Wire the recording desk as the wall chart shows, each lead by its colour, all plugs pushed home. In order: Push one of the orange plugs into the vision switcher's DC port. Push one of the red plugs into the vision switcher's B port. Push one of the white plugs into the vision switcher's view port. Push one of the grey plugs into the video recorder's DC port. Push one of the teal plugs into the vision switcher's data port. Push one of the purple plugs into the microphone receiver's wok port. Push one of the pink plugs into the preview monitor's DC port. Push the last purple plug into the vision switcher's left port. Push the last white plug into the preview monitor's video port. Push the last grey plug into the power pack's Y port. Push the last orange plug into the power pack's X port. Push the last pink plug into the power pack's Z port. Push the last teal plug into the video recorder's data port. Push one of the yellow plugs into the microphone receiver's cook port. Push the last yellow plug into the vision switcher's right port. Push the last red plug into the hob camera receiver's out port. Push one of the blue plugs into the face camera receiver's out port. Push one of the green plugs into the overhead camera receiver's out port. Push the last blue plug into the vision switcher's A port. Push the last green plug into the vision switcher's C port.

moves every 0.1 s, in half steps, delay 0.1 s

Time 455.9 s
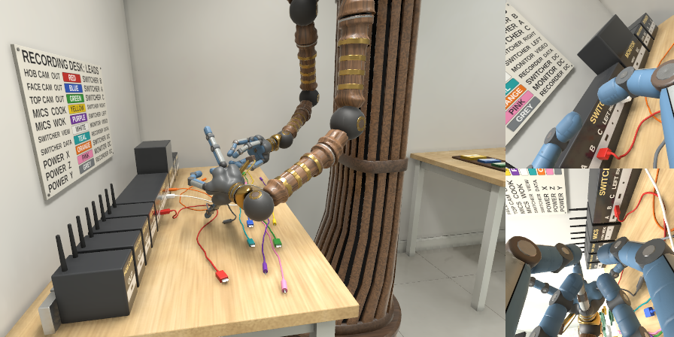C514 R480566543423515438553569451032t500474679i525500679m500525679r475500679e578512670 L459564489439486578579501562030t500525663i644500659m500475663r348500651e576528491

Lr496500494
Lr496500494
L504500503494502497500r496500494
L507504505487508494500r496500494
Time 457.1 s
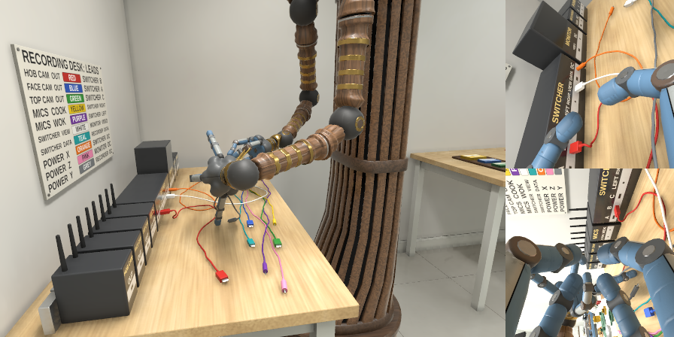C514 R480566543423515438553569451032t500474679i525500679m500525679r475500679e578512670 L464571494461529587592506539030t500525663i645500659m500475663r348501651e575528491

L512510514470518487500r501500501
L514510514472520486500r503500504
L512510516472520486500r504500504
L512512514470520487500r504500503
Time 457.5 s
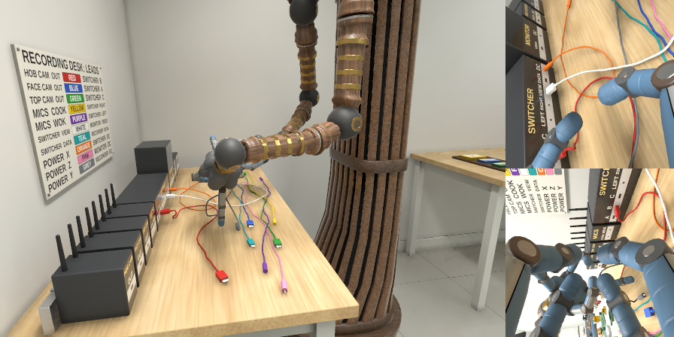C514 R480566543423515438553569451032t500474679i525500679m500525679r475500679e578512670 L467574497477551583597503525030t500525663i645500659m500475663r351500655e573528491

L511516508469518491500
L510522499468516495500
L509526491468516499500
L510530485465516501500
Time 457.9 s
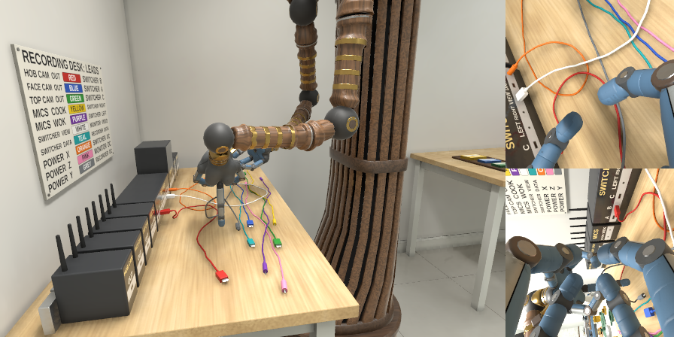C514 R480566543423515438553569451032t500474679i525500679m500525679r475500679e578512670 L469579498491570571599502511030t500525663i645500659m500475663r354500657e571528491

L509532483465516501500
L511534483465516501500
L509534483465516503500
L509534483465516503500
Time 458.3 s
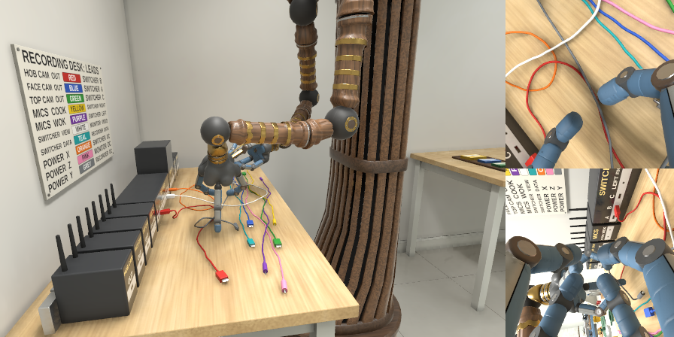C514 R480566543423515438553569451032t500474679i525500679m500525679r475500679e578512670 L471587493497586551600505498030t500525663i645500659m500475663r354500657e571528492

L510534485465516503500
L511534483465514503500
L510532485465514503500
L510534485465514503500
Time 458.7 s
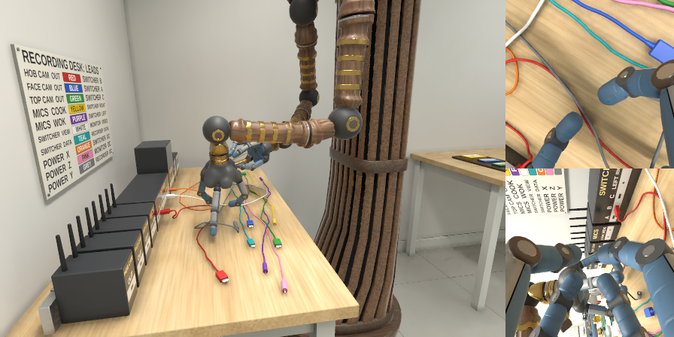C514 R480566543423515438553569451032t500474679i525500679m500525679r475500679e578512670 L473596489500596528599504485030t500525663i645500659m500475663r354500657e574528493

L510534485465516503500
L509532483467516503500
L506516485471520506500e519500493
L502500484476524509500
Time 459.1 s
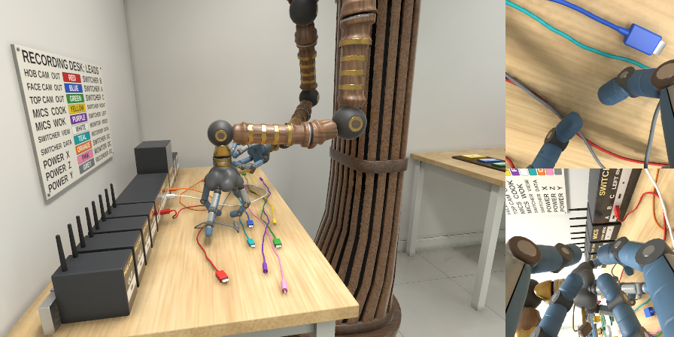C514 R480566543423515438553569451032t500474679i525500679m500525679r475500679e578512670 L475603484500600504596501472030t500525663i645500659m500475663r354500657e578528494

L498486484480528511500
L498480484482530513500
L498478486484530514500
L496478485484530512500
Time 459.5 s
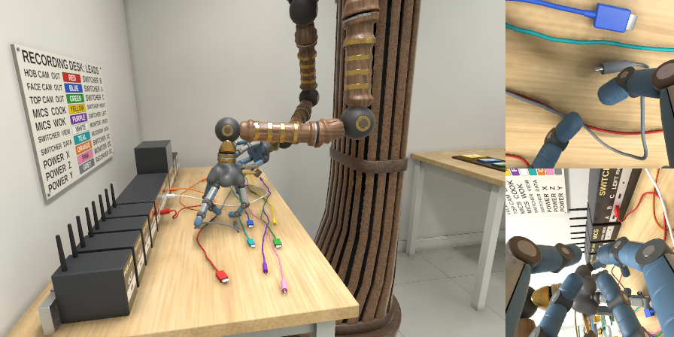C514 R480566543423515438553569451032t500474679i525500679m500525679r475500679e578512670 L474600480491599490587503451030t500525663i645500659m500475663r354500657e584528492

L496478483484530512500
L496476483484530514500
L498478484484530514500
L498478484484532514500
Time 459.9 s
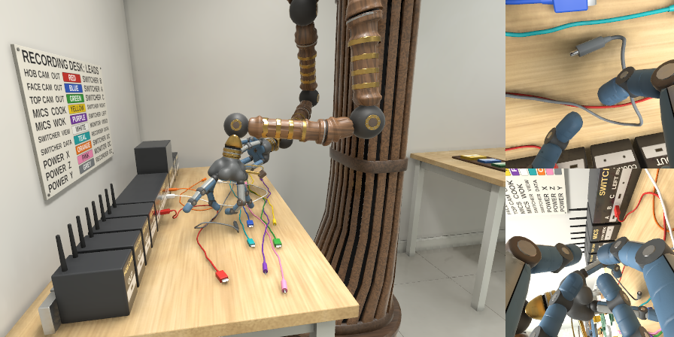C514 R480566543423515438553569451032t500474679i525500679m500525679r475500679e578512670 L472594476477595481571503430030t500525663i645500659m500475663r354500657e593527489

L496476483484530514500
L496476485484530514500
L490476488485528516500
L483474489487526520500
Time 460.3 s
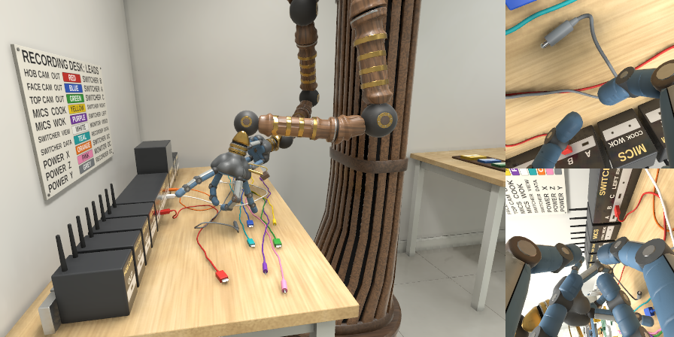C514 R480566543423515438553569451032t500474679i525500679m500525679r475500679e578512670 L471590473464591477555501416030t500525663i645500659m500475663r354500657e599526487

L479472493490526525500
L481472493490526527500
L481472493490526527500
L479472493490526527500
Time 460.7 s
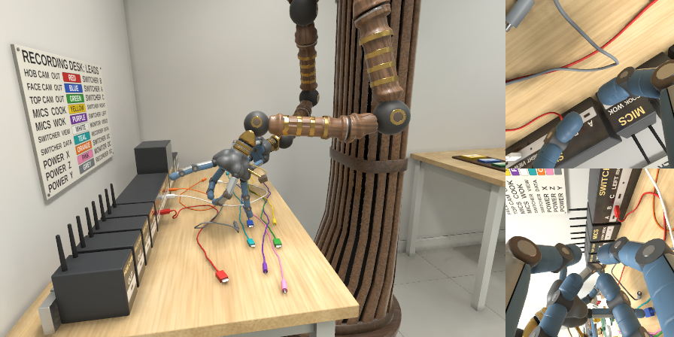C514 R480566543423515438553569451032t500474679i525500679m500525679r475500679e578512670 L465583472445581479537501407030t500525663i645500659m500475663r354500657e607524483

L482478495493520521500
L488484496496514516500
L494490497499508510500
hold
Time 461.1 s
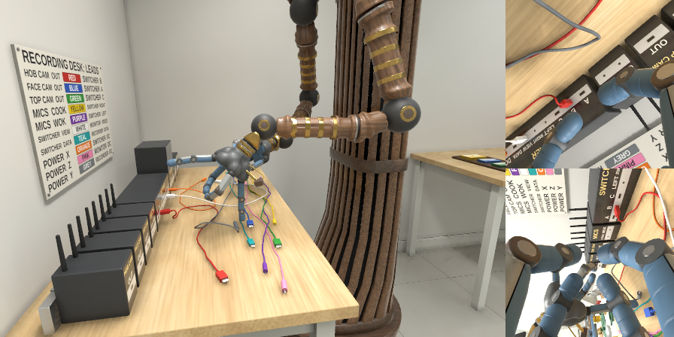C514 R480566543423515438553569451032t500474679i525500679m500525679r475500679e578512670 L461579470432572484524500403030t500525663i645500659m500475663r354500657e612522479

L502500500500500502500
hold
L502498500t500501500m500499500
L502488500
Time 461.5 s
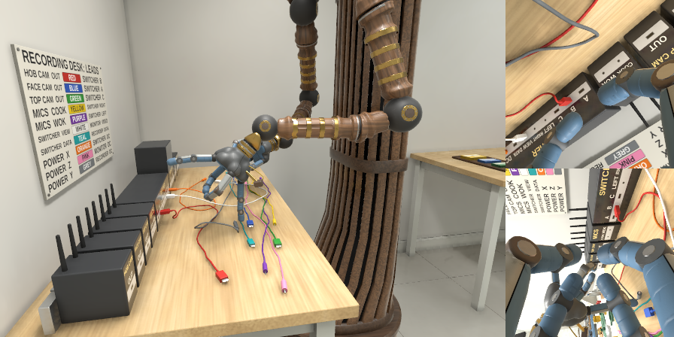C514 R480566543423515438553569451032t500474679i525500679m500525679r475500679e578512670 L460579471431571484523500403031t500525663i645500659m500475663r354500657e613521479

L502476500
L505468497502496498500m500499500
L507468491509492497500
L510480485515484496500
